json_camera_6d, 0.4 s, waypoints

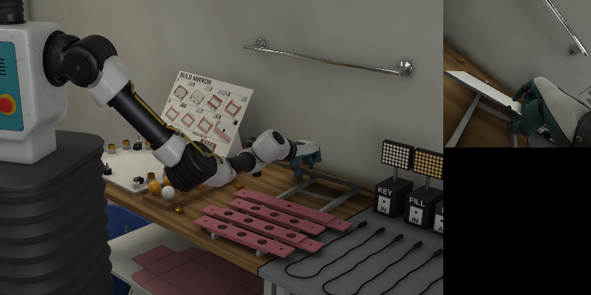R 261 66 1814, 39 73 56, 62 -66 43, 15, tips 17 23 107, 21 64 126, 5 40 64, -10 38 59, -21 38 54. Base. Camera 779, -1 -94 -34
{"arm": {"position": [0.261, 0.066, 1.814], "rotation": [-0.685, -0.177, 0.707, 0.617, -0.657, 0.433], "gripper": 0.015, "thumb": [0.017, 0.023, 0.107], "index": [0.021, 0.064, 0.126], "middle": [0.005, 0.040, 0.064], "ring": [-0.010, 0.038, 0.059], "little": [-0.021, 0.038, 0.054]}, "base": [0.000, 0.000, 0.000]}

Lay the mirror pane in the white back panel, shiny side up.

{"arm": {"position": [0.270, 0.037, 1.816], "rotation": [-0.685, -0.169, 0.708, 0.582, -0.712, 0.393], "gripper": 0.014, "thumb": [0.017, 0.024, 0.106], "index": [0.021, 0.064, 0.126], "middle": [0.006, 0.040, 0.064], "ring": [-0.010, 0.038, 0.059], "little": [-0.020, 0.038, 0.055]}, "base": [0.000, 0.000, 0.000]}
